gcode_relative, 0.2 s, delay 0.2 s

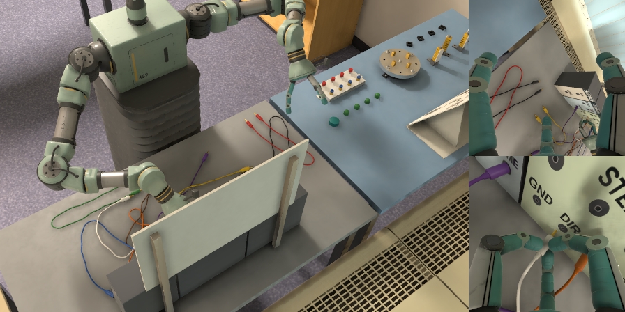R 621 -151 909, 69 29 -66, 37 -93 -2, 10, tips 0 -14 132, 10 5 132, -11 8 132. L 509 381 1099, 73 -9 -67, 67 -6 74, 142, tips 0 82 147, 71 -41 147, -71 -41 147. Base. Camera 1300 -538 2317, -49 37 -79, 57 82 3

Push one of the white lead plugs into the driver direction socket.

T1 G91 G1 X3.0 Y-1.4 Z-0.3 A0.0 B0.0 C0.0 S0.0
T1 M100 (thumb) 0.0 -0.9 1.8
T1 M100 (index) -6.9 -4.2 -5.3
T1 M100 (middle) 1.5 3.3 2.6
